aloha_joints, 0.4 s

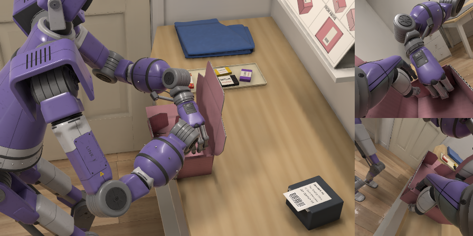R joints 44 36 -35 110 62 -82 -50, 380 -114 772, 0 -14 -99, -2 99 -14, 16, tips 15 31 124, 22 62 125, 5 62 124, -13 61 122. L joints 55 19 -46 102 63 -57 -35, 445 -91 846, 9 -33 -94, -17 92 -34, 25, tips 15 -27 124, 21 -66 125, 4 -68 126, -13 -68 121. Torso joints 425. Base. Camera 143 -1427 2023, 15 78 -61, 98 -18 0
[0.959, 0.337, -0.795, 1.776, 1.099, -0.994, -0.604, 0.26, 0.015, -0.027, 0.124, 0.021, -0.066, 0.125, 0.004, -0.068, 0.126, -0.013, -0.068, 0.121, 0.767, 0.631, -0.614, 1.926, 1.087, -1.437, -0.869, 0.17, 0.015, 0.031, 0.124, 0.022, 0.062, 0.125, 0.005, 0.062, 0.124, -0.013, 0.061, 0.122, 0.425, 0.000, 0.000, 0.000]

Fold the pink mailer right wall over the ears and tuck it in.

[0.950, 0.420, -0.751, 1.858, 1.158, -1.026, -0.598, 0.38, 0.015, -0.021, 0.124, 0.021, -0.072, 0.126, 0.004, -0.073, 0.126, -0.013, -0.073, 0.121, 0.767, 0.630, -0.615, 1.925, 1.085, -1.437, -0.869, 0.17, 0.015, 0.030, 0.124, 0.021, 0.061, 0.125, 0.004, 0.064, 0.125, -0.013, 0.058, 0.122, 0.425, 0.000, 0.000, 0.000]
